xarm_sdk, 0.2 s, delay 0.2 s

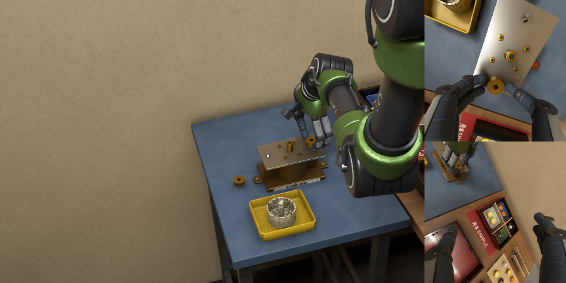R 583 69 311, 58 33 -75, 81 -11 58, 126, tips 0 -75 146, 12 74 147, -12 74 147. L 594 327 97, -2 -2 -100, 82 57 -3, 33, tips 0 26 145, 12 -24 146, -12 -25 146. Base. Camera -458 371 965, 76 15 -63, 10 -99 -11
right.set_servo_cartesian([582.9, 69.0, 311.1, 142.2, -18.9, 96.6])
right.set_gripper_position(850)
right.move_thumb(0.0, -74.8, 145.6)
right.move_index(11.5, 73.7, 146.7)
right.move_middle(-11.5, 73.7, 146.7)
left.set_servo_cartesian([593.5, 326.9, 97.1, -178.5, 0.0, 124.4])
left.set_gripper_position(221)
left.move_thumb(0.0, 25.5, 144.9)
left.move_index(11.5, -24.3, 146.3)
left.move_middle(-11.5, -24.5, 146.4)
base.move(0.0, 0.0, 0.0)

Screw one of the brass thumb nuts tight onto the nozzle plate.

right.set_servo_cartesian([583.3, 68.7, 310.9, 142.3, -18.9, 96.6])
left.set_servo_cartesian([594.4, 327.2, 99.2, -178.6, 0.3, 181.5])
left.set_gripper_position(230)
left.move_thumb(0.0, 25.9, 144.9)
left.move_index(11.5, -25.6, 146.3)
left.move_middle(-11.5, -24.7, 146.4)
base.move(0.0, 0.1, 0.0)
